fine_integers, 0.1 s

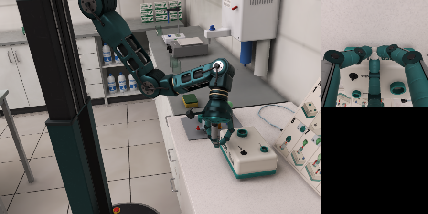R 483 -198 110, 2 -1 -100, 28 96 -1, 10, tips 0 -14 152, 11 7 152, -12 7 152. Base. Camera 418 -1030 682, -13 88 -46, 99 11 -7
48303,-19824,11005,4390,30903,-142,1037,0,-1370,15162,1147,662,15196,-1170,675,15218,0,0,0

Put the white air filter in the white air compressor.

53840,-20983,12495,-638,31369,48,0,0,-142,14528,-397,-205,14180,477,-294,14183,0,1,0
